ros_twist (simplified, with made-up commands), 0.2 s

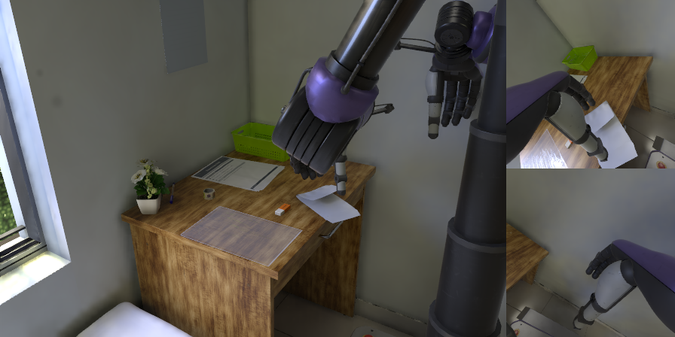R 205 -329 1016, 0 0 -100, 3 -100 0, 118, tips 16 -21 214, 37 123 219, 7 123 219, -22 124 213, -48 128 191. L 488 -160 838, -2 -2 -100, -85 52 1, 118, tips 15 21 214, 37 -123 219, 7 -123 219, -22 -124 213, -48 -128 191. Camera -24 1036 1445, 50 -76 -41, -84 -54 -2

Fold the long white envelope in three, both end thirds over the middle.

right_twist: {linear: {x: 0.000, y: 0.000, z: 0.000}, angular: {x: 0.00, y: 0.00, z: 0.00}}
right_gripper: {position: 0.118}
right_thumb: {thumb_x: 0.000, thumb_y: 0.000, thumb_z: 0.000}
right_index: {index_x: 0.000, index_y: 0.000, index_z: 0.000}
right_middle: {middle_x: 0.000, middle_y: 0.000, middle_z: 0.000}
right_ring: {ring_x: 0.000, ring_y: 0.000, ring_z: 0.000}
right_little: {little_x: 0.000, little_y: 0.000, little_z: 0.000}
left_twist: {linear: {x: -0.035, y: 0.043, z: 0.058}, angular: {x: -0.07, y: -0.15, z: 0.09}}
left_gripper: {position: 0.118}
left_thumb: {thumb_x: 0.000, thumb_y: 0.000, thumb_z: 0.000}
left_index: {index_x: 0.000, index_y: 0.000, index_z: 0.000}
left_middle: {middle_x: 0.000, middle_y: 0.000, middle_z: 0.000}
left_ring: {ring_x: 0.000, ring_y: 0.000, ring_z: 0.000}
left_little: {little_x: 0.000, little_y: 0.000, little_z: 0.000}
